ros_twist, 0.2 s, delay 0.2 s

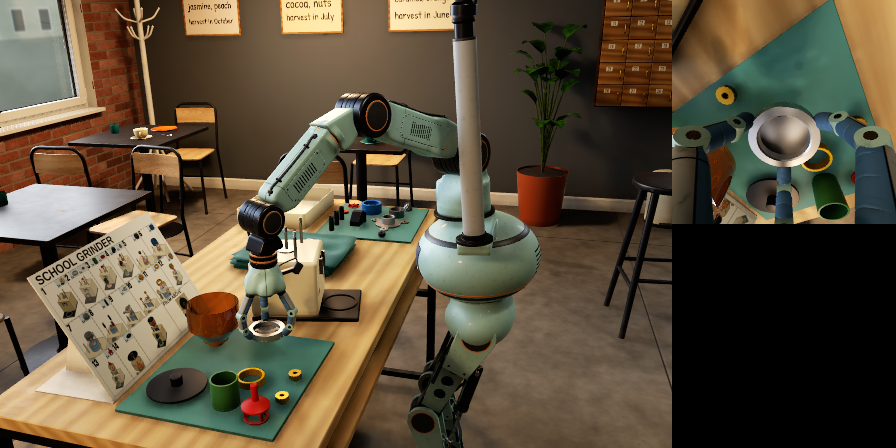R 334 554 83, 3 0 -100, -48 87 -1, 73, tips 0 -44 146, 38 22 146, -39 23 146. Base. Camera -206 1659 738, 30 -90 -33, -95 -31 -3

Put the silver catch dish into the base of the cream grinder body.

twist: {linear: {x: -0.187, y: -0.138, z: 0.002}, angular: {x: 0.02, y: -0.03, z: 0.19}}
gripper: {position: 0.058}
thumb: {thumb_x: 0.000, thumb_y: 0.000, thumb_z: 0.000}
index: {index_x: 0.000, index_y: 0.000, index_z: 0.000}
middle: {middle_x: 0.000, middle_y: 0.000, middle_z: 0.000}
cmd_vel: {linear: {x: 0.000, y: 0.000}, angular: {z: 0.00}}
